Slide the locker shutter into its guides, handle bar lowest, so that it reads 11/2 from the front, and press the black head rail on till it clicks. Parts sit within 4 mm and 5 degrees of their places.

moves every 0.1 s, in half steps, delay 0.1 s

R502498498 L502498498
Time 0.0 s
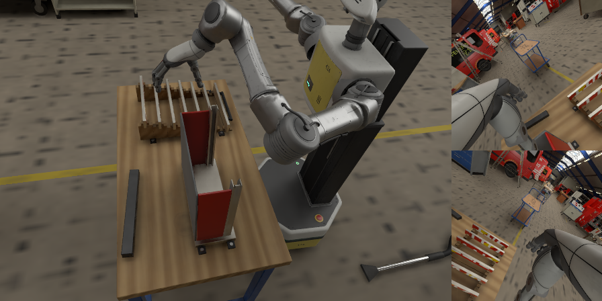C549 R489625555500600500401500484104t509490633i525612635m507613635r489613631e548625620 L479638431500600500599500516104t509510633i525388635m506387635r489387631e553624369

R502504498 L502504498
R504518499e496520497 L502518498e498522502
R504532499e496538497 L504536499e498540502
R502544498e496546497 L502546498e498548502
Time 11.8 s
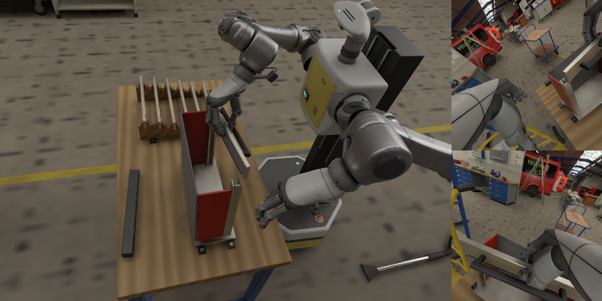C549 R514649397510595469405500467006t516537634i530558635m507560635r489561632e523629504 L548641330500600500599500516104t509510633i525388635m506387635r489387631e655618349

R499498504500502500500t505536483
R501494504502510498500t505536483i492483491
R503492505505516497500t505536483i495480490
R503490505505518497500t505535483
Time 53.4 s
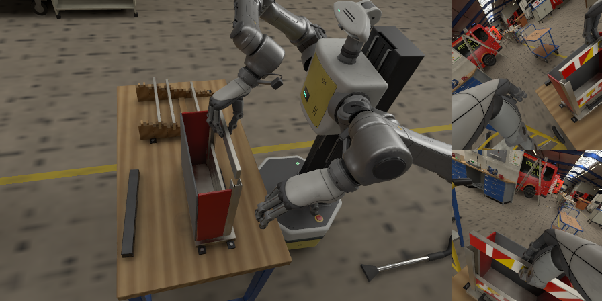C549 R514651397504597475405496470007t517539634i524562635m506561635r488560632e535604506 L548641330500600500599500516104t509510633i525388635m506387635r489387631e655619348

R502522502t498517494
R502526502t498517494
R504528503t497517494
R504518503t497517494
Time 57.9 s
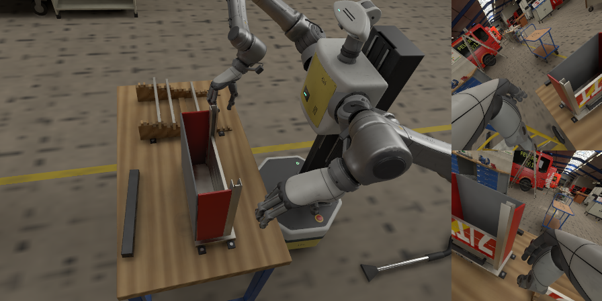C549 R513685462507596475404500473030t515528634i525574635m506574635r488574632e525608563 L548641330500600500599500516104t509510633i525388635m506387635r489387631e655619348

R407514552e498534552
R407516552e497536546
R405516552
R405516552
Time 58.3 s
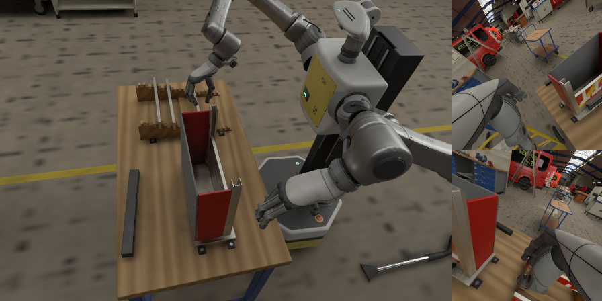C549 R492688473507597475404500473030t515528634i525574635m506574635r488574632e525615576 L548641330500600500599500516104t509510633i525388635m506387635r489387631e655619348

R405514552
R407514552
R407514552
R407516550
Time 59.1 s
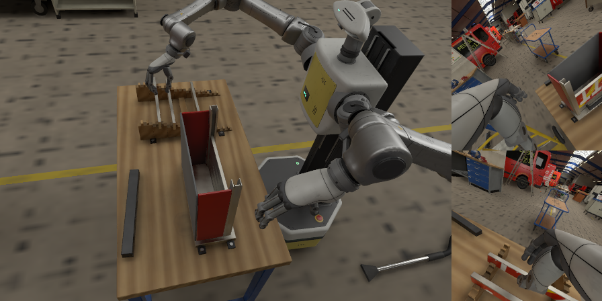C549 R451697495508597475404501473030t515528634i525574635m506574635r488574632e521633584 L548641330500600500599500516104t509510633i525388635m506387635r489387631e655619348

R487544530
R494536523
R500520514
hold
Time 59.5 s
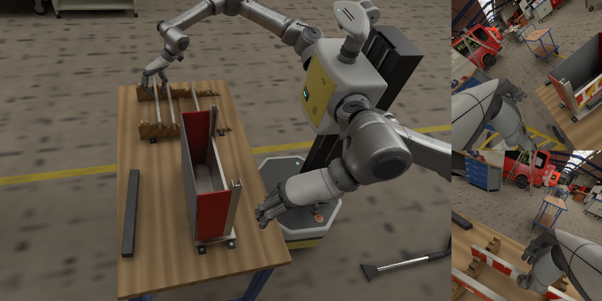C549 R446706501507597475404500474030t515528634i525574635m506574635r488574632e521640587 L548641330500600500599500516104t509510633i525388635m506387635r489387631e655619348

R502498500
hold
hold
hold
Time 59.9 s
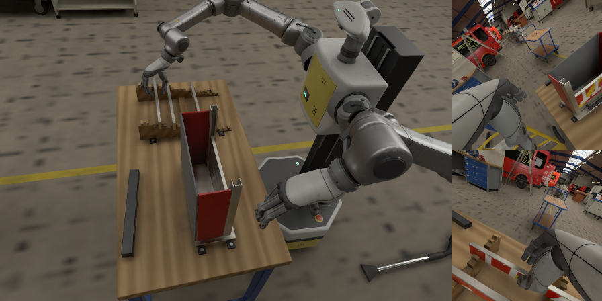C549 R446707502507597475404500474030t515528634i525574635m506574635r488574632e521640587 L548641330500600500599500516104t509510633i525388635m506387635r489387631e655619348

R502508500t501504500i500497500m500496500r500495500
R502520500t501505500i500495500m500495500r500494500
R502530500t501505500m500495500r500494499
R502534502t501504500i500495500m500494500r500494499
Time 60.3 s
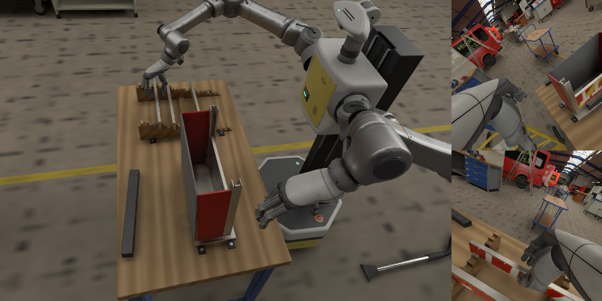C549 R446710501507597475404500473022t515531634i525570635m506570636r488569632e520641587 L548641330500600500599500516104t509510633i525388635m506387635r489387631e655619348

R502530502t501504500i500495500m500495500r500494500
R502522500t501504500i500495500m500494500
R502512500t501504500i500495500m500494500r500495500
Rt501504500i500495500m500494500r500494500
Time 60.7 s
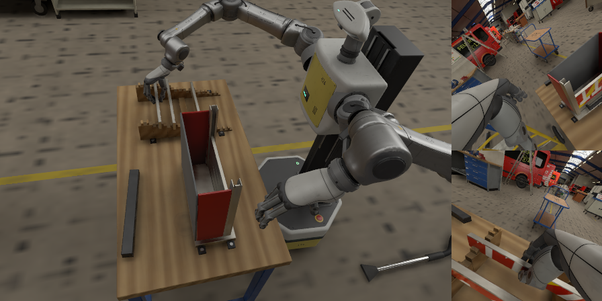C549 R446717501507597475404500474012t516536634i525564635m506564636r488563632e520644586 L548641330500600500599500516104t509510633i525388635m506387635r489387631e655619348

Rt501504500i500495500m500499499r500494500
Rt500506498i500497498m500497498r500498499
Rt501513495i499494497m500496497r501496498
Rt502519493i498491496m500494497r501495498
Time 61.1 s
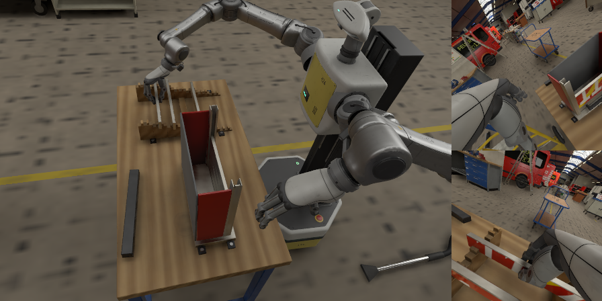C549 R445717501507597475404500473009t516537634i525562636m507562636r488561632e519645586 L548641330500600500599500516104t509510633i525388635m506387635r489387631e655619348

Rt502517494r500496498
R504494503t501517494m499493497
R504476503t501517494
R504452501t501517494
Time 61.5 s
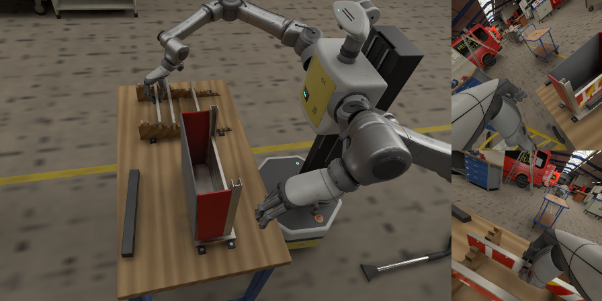C549 R445716501507597475404500473007t517539634i524562635m506562635r488561632e520645586 L548641330500600500599500516104t509510633i525388635m506387635r489387631e655619348

R513424494t501517494m500494498
R524402488t501517494i499490496r501498499
R538398478t501517494e513440496
R547404469t501517494e513438492
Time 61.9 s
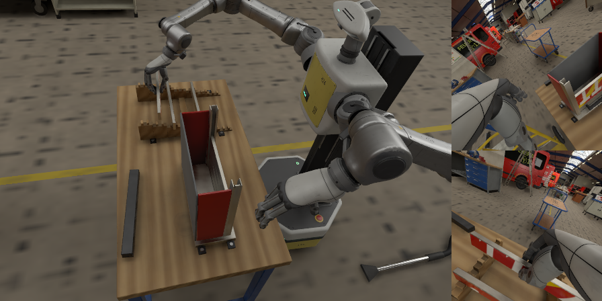C549 R449699499506597475404499474007t517538634i525562635m506561635r489560631e522637587 L548641330500600500599500516104t509510633i525388635m506387635r489387631e655619348

R552406466t501517494
R554406466t501517494
R556406466t501517494
R554408466t501517494
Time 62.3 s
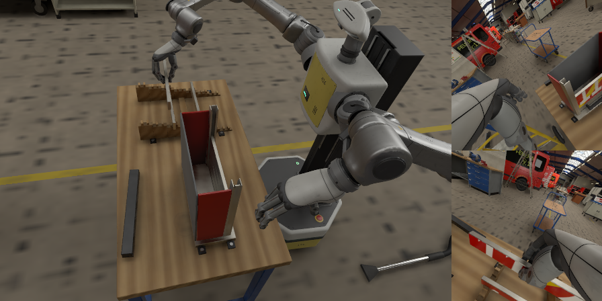C549 R462676490506597475403499474007t517538634i525562635m506561635r489560631e526621586 L548641330500600500599500516104t509510633i525388635m506387635r489387631e655619348

R554408464t501517494
R554408464t501517494e516448476
R555410460t501517494
R556416452t501517494
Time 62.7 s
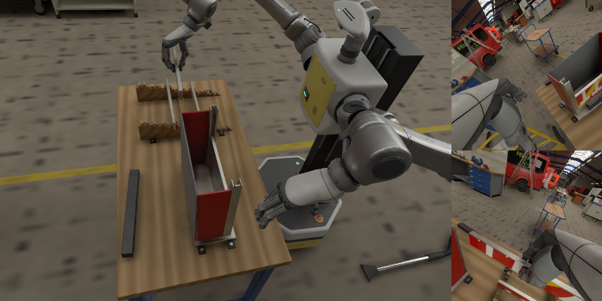C549 R472659483506597475403499474007t517538634i525562635m506561635r489560631e529613583 L548641330500600500599500516104t509510633i525388635m506387635r489387631e655619348

R556432438t501517494
R556450426t501517494
R552472413t501517494i499491497
R549488405t501517494e495470416
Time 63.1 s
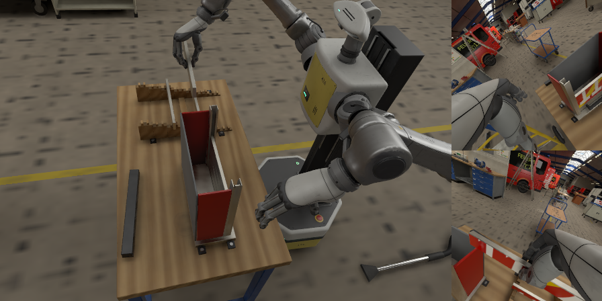C549 R484646468507597475403500474007t517538634i525562635m506561635r489560631e531603573 L548641330500600500599500516104t509510633i525388635m506387635r489387631e655619348

R546498402t501517494e496474410
R546502402t501517494e496482408
R546504402t501517494e497488404
R546504402t501517494e501490403
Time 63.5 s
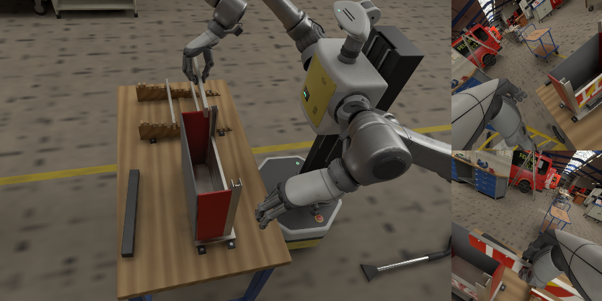C549 R494646446507597475404500474007t517538634i525562635m506561636r489560631e530597554 L548641330500600500599500516104t509510633i525388635m506387635r489387631e655619348

R543504404t501517494e507492402
R546504402t501517494
R546504402498500500500t501517494
R546504402t501517494
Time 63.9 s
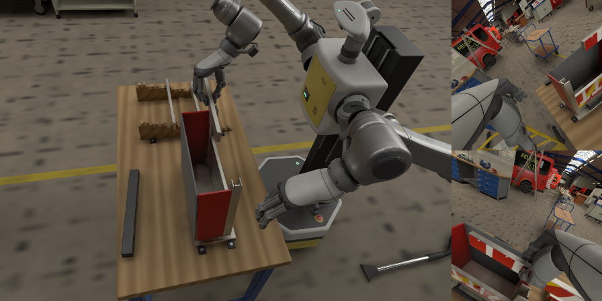C549 R505648420507597476404501474007t517538634i525562635m506561636r489560631e533595527 L548641330500600500599500516104t509510633i525388635m506387635r489387631e655619348

R543504404t501517494
R543504408t501517494
R536502427t501517494
R524498451t501517494
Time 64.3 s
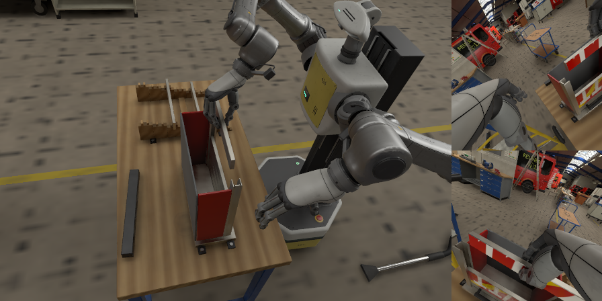C549 R513649402507597476404501474007t517538634i525562635m506561636r489560631e537597511 L548641330500600500599500516104t509510633i525388635m506387635r489387631e655619348

R512498478t501517494
Rt501517494
Rt501517494
R501496504t501517494r499498499
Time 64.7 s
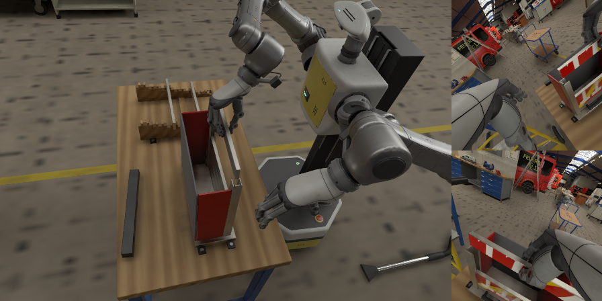C549 R515649397507597475404500474007t517538634i525562635m506561636r489560631e540599504 L548641330500600500599500516104t509510633i525388635m506387635r489387631e655619348

Rt501517494
R501502504499496504500t501517494
R501508506497494506500t501517494r500499500
R499510506497496504500t501517494
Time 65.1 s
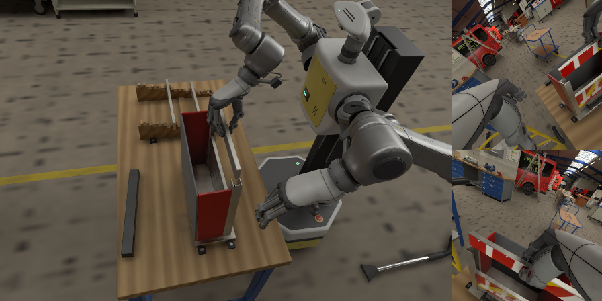C549 R515650397506597475404498472007t517538634i525562635m506561636r488560631e539598505 L548641330500600500599500516104t509510633i525388635m506387635r489387631e655619348

R501512504t501517494
R502518502t501517494r500497499
R504522503t501517494
R504526503t501517494
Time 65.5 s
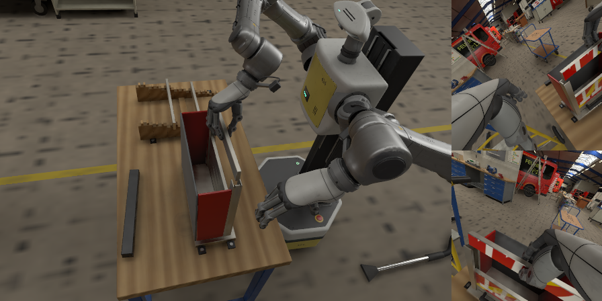C549 R514654397505596474404497471007t517538634i525562635m506561636r488561631e538599506 L548641330500600500599500516104t509510633i525388635m506387635r489387631e655619348

R502528502t501517494e500506490
R502518502t501517494e502504490
Rt501517494
Rt501517494
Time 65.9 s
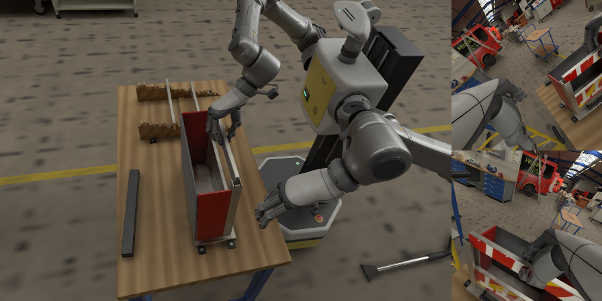C549 R514659397505596474404497471007t517538634i525562635m506561636r488560631e538600505 L548641330500600500599500516104t509510633i525388635m506387635r489387631e655619348

R501496504t501517494
R501500504t501517494
R502516502502500502500t501517494
R502538502504500503500t501517494
R502566502t501517494
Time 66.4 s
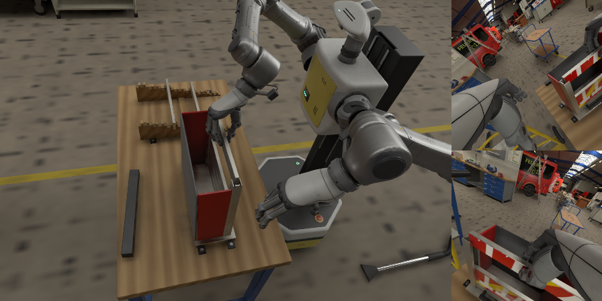C549 R514661397505597475404497471007t517538634i525562635m506561636r488560631e538600505 L548641330500600500599500516104t509510633i525388635m506387635r489387631e655619348

R504588503t501517494
R502592502t501517494
R502580502t501517494
R503556505t501517494
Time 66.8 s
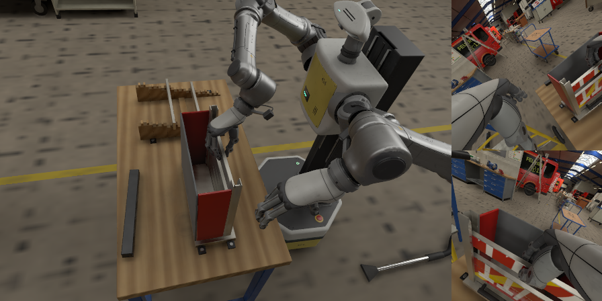C549 R514678397504597476404497471007t517538634i525562635m506561636r488560631e535606502 L548641330500600500599500516104t509510633i525388635m506387635r489387631e655619348

R503534505t501517494
R501514504t501517494
Rt501517494
R502498502t501517494
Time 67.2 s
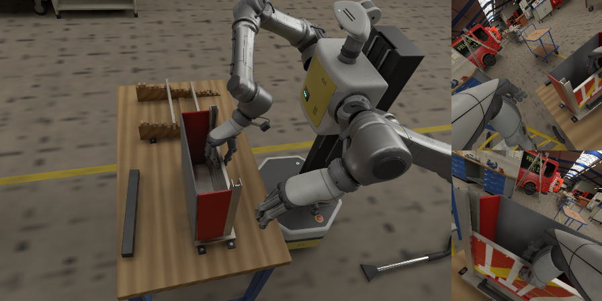C549 R514687397504597475404497471007t517538634i525562635m506561636r488560631e534610500 L548641330500600500599500516104t509510633i525388635m506387635r489387631e655619348

Rt501517494
Rt501513495i498493497m500496498
Rt500504498i499497499m500499499r500499500
R502496502t500499500i500501500m500501500r500501500
hold
R502492502i501501500m500501500r500502500
R502476502t500499500i500501500m500501500
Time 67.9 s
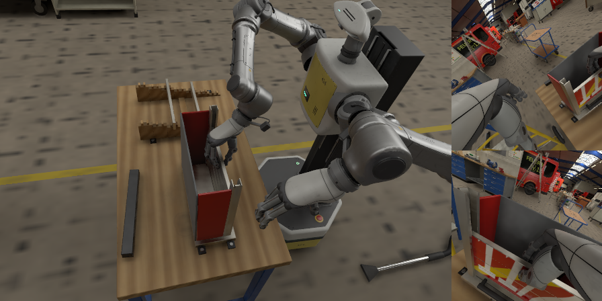C549 R514687397504597476404497471010t516536634i525563635m506562636r488561631e534610500 L548641330500600500599500516104t509510633i525388635m506387635r489387631e655619348

R505458505t500498500i500503500m500503500r500503500
R519444519500502500500t499493500i500507500m500508500r500508500
R535442536t499491500i500509500m500510500r500510500
R552458559500502498500t499494500r500509500
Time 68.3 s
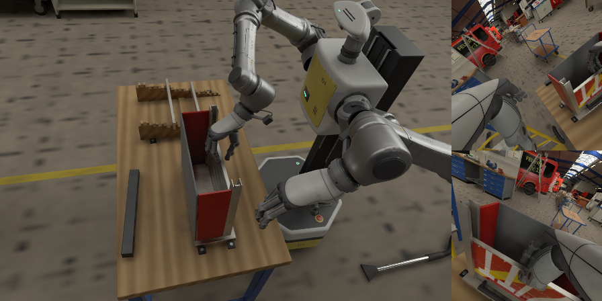C549 R516680399504597476404497472016t516534634i525567635m507566636r488565631e535606502 L548641330500600500599500516104t509510633i525388635m506387635r489387631e655619348

R563476577501502496500e512450552
R561486589501502496500e513452559
R552490595501502496500r501501500e508460566
R529494602e498472579
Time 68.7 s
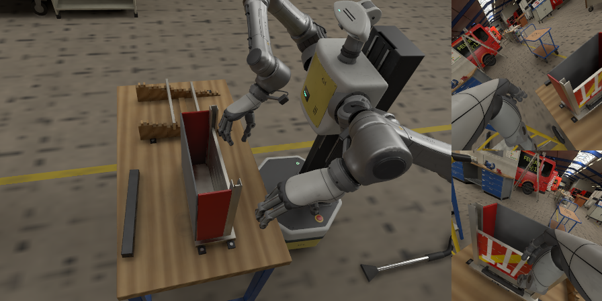C549 R528673414505597475404498473029t515528634i525573635m507573636r488574631e538594514 L548641330500600500599500516104t509510633i525388635m506387635r489387631e655619348

R503496608503502496500e490482588
R485498609
R477500608502500498500
R473508607
